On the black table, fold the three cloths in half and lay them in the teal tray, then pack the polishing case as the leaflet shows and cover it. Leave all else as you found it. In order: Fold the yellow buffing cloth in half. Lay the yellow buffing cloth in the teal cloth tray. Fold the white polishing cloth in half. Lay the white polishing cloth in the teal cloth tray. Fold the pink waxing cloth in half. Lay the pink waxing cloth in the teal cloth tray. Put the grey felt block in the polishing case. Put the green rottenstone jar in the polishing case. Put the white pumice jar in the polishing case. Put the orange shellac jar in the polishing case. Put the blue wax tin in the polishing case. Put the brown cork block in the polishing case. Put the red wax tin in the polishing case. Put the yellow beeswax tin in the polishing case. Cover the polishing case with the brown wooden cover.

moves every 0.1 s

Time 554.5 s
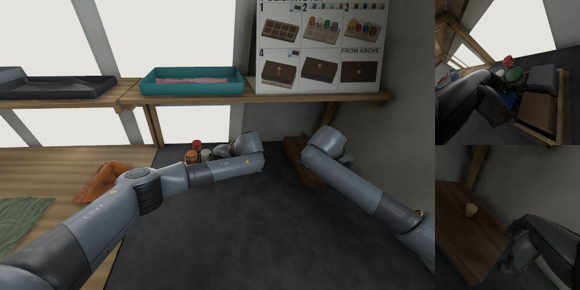C538 R609612361511599504594488531062t516507624i527586625m506586624r487540567e614584267 L507625382492599507579511439045t516485624i526424625m506422624r487458557e457576309 E503538

Lt500501500i500498500m500498500
L500500500t500502500i500497500m500497500
Lt500507500i501493500m500494500r500501503
Lt500508500m500496500r500501505
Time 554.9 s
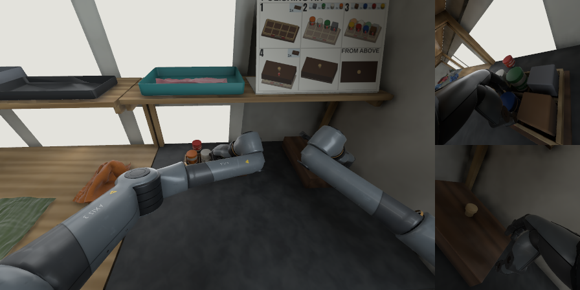C538 R609612361511599504594488531062t516507624i527586625m506586624r487540567e614584267 L507625382492599507579511439051t517486624i527420625m506418624r487458557e457576309 E503538

Lt500508500r500502506
Lr500501506
Lt499506500r500500505
Lr500500503
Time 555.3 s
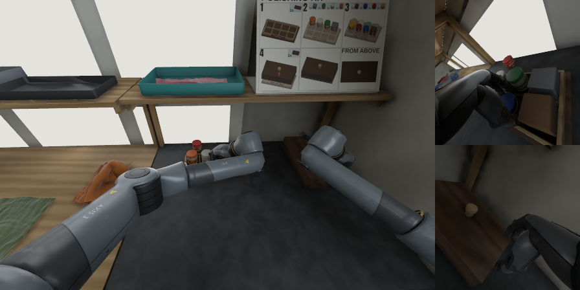C538 R609612361511599504594488531062t516507624i527586625m506586624r487540567e614584267 L507625382492599507579511439058t517491624i527416625m506416624r487460565e457576309 E503538

L500497499t499504499
L500490499
L500484500
L500481500t500498500
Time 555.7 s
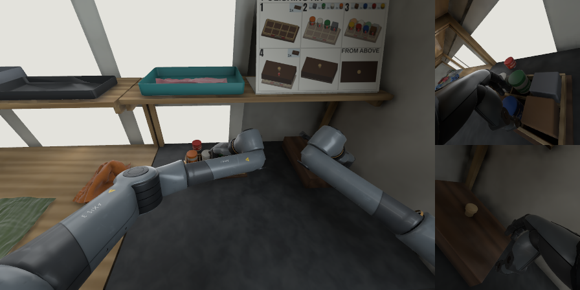C538 R609612361511599504594488531062t516507624i527586625m506586624r487540567e614584267 L507622382492599507579511439062t517494623i527416625m506416624r487460566e456575310 E503538

L500482500t500496501
L500485500
L499489502
L495493505500502501500
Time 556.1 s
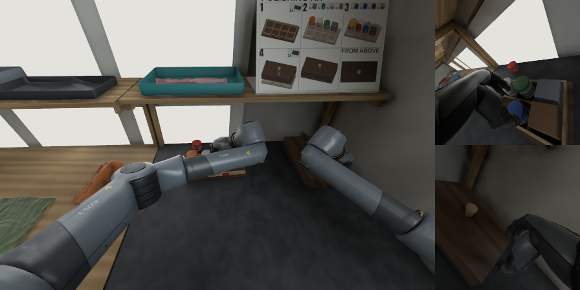C538 R609612361511599504594488531062t516507624i527586625m506586624r487540567e614584267 L507615382492599507579510439058t517491624i527416625m506416624r487460566e456573310 E503538

L491495510501505502500
L486496515502507502500
L483496518503509503500
L480497522503510503500
